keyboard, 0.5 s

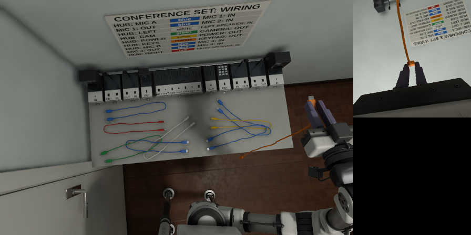R 332 584 104, -8 47 88, -100 0 -9, 16. Base. Camera 1319, 0 99 13, 100 0 0

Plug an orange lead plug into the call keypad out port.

> x16
